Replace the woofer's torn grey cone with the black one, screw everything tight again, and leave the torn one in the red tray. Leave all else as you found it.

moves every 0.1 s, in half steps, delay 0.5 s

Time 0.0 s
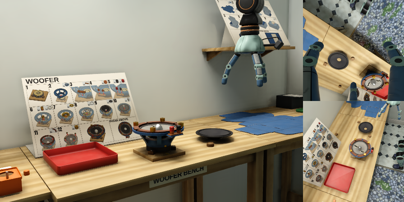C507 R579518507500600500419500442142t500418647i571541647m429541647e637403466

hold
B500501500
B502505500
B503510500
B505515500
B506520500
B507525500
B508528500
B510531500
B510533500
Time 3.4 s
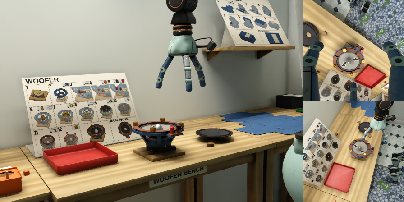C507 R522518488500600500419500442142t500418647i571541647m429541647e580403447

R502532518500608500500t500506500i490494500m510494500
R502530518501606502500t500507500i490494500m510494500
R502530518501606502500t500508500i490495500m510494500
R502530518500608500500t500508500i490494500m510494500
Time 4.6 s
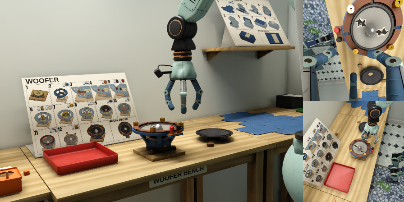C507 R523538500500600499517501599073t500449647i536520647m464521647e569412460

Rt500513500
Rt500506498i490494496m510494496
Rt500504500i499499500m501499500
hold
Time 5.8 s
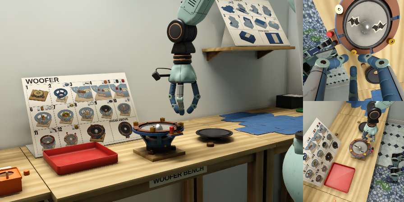C507 R523541500500600500526500596026t500478647i518510647m482510647e568413461

hold
Rt500505500i496498500m504498500
hold
Rt500505500
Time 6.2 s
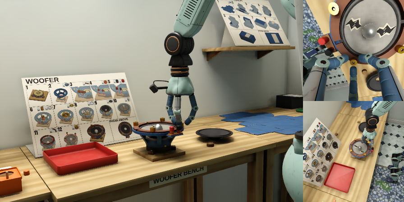C507 R521550500500600500526500597027t500478647i518510646m481510646e563417465

Rt500505500i496498500m504498500
Rt500505500i496498500m504498500
Rt500505500i496498500m504498500
Rt500500499i498499500m501500500
Rt500504498i496497498m504497498
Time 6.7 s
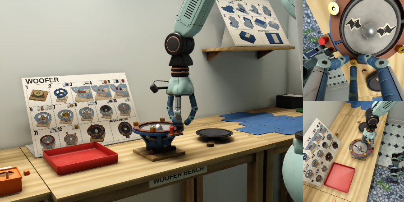C507 R521550500500600500526500597021t500482647i516509646m484509646e563417465

Rt500507496i492495495m508495495
Rt500510495i489493493m511493493
R500500500500492500500t500509496
R500500500500454500500i490494494m510494494
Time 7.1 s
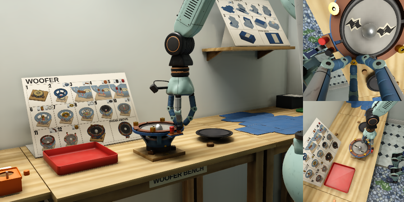C507 R521550500500600500526500597014t500486647i513508647m487508647e563417465

R500500500500414500500
R500498500499394498500
R500498500499392498500
R500500500500392500500
R500500500500392500500i492493495m512496494
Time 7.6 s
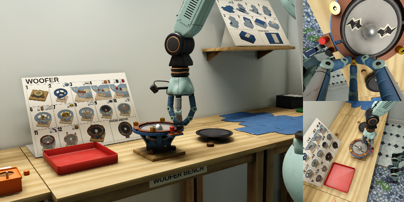C507 R521550500500600500520500598011t500487646i512507646m487507646e563417465

R500500500500392500500
R498500501500394500500
R498498501500394500500
R500498500502392499500
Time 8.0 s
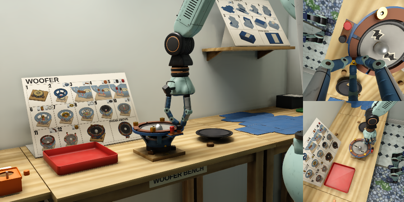C507 R521550500500600500445500583011t500487646i511508646m487506646e563417465

R500500500502392499500
R499500498500394500500
R497500499500392500500
R498500501500390500500
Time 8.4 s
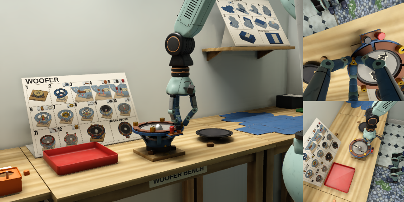C507 R521550500500600500401500516011t500487647i511507646m487507646e563418465

R500500500500392500500
R500500500502392499500
R500498500502392499500
R499498498499390498500
